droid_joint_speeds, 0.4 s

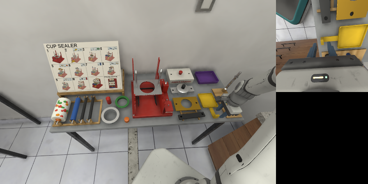R joints -1 35 114 0 30 -129, 544 9 69, 1 0 -100, 77 64 1, 36. Torso joints 463. Base. Head 36 53. Camera -17 193 736, 48 35 -80, 59 -81 0

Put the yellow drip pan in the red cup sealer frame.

[0.01, 0.15, -0.02, 0.00, -0.13, -0.01, 0.68, 0.000, 0.000, 0.000, 0.000, 0.00, 0.00]
